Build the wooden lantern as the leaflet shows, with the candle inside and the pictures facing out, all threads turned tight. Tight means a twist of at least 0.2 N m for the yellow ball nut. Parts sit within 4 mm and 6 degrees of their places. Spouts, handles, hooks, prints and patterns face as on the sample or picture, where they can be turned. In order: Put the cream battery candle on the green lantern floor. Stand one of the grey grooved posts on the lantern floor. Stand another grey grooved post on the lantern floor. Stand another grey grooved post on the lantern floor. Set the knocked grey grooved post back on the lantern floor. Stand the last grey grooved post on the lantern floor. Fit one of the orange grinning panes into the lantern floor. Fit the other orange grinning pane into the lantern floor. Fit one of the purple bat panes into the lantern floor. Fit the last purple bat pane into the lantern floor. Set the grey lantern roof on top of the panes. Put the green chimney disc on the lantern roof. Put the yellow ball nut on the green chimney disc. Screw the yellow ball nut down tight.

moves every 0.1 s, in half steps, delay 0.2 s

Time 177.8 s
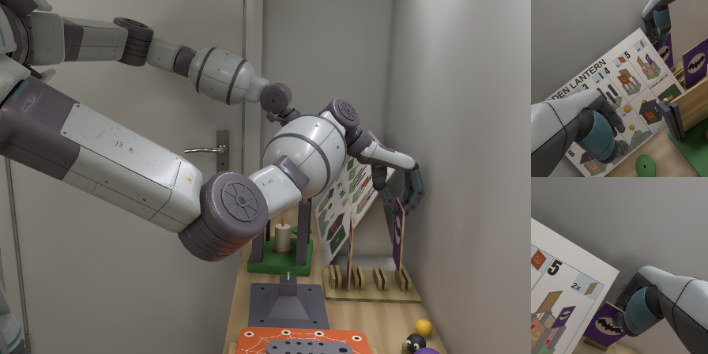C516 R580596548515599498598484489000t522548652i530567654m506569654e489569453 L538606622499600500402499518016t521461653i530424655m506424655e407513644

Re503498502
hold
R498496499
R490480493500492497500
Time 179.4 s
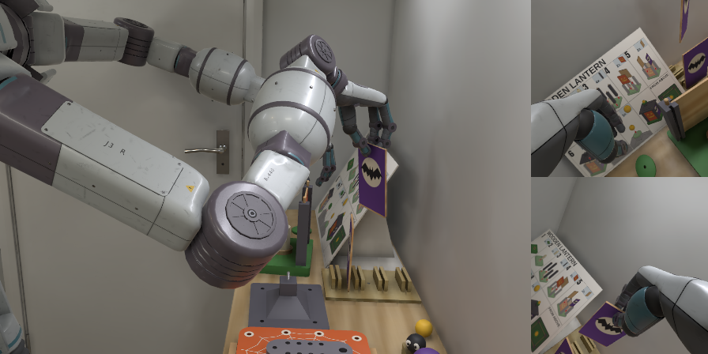C516 R558560537526596512586471542000t522548652i530567654m506569654e494568420 L538606622499600500402499518016t521461653i530424655m506424655e407513644

R432446491508464493500
R428454493508462493500
R425462496508462493500
R422474501509464494500
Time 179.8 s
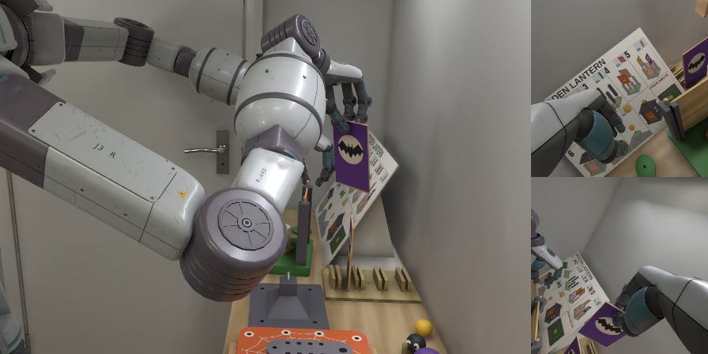C516 R545548535528593523571464561000t522548652i530567654m506569654e493567410 L538606622499600500402499518016t521461653i530424655m506424655e407513644

R420486507510464497500
R420506510510464497500
R426522512511464496500
R435542514512462497500
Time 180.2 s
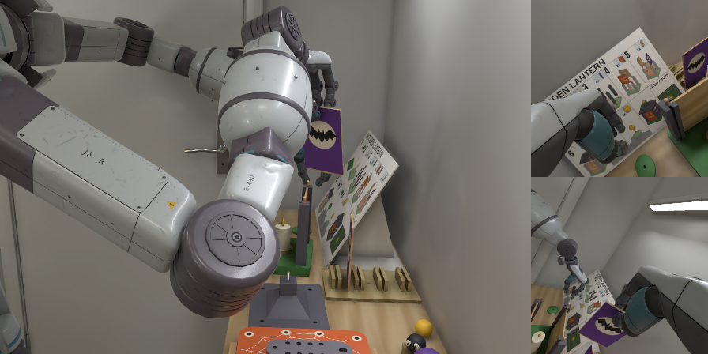C516 R528542536525590535551457575000t522548652i530567654m506569654e491568402 L538606622499600500402499518016t521461653i530424655m506424655e407513644

R446558515511462498500
R463572512511464498500
R478578509511466498500t503514495
R489568504510474500500
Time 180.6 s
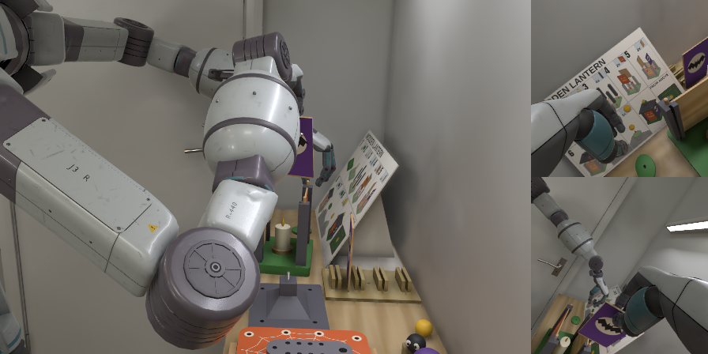C516 R514549539517586547528450582000t522548652i530567654m506569654e484575395 L538606622499600500402499518016t521461653i530424655m506424655e407513644

R499552502506484502500
R502530501503492502500
R502514501502496501500
hold
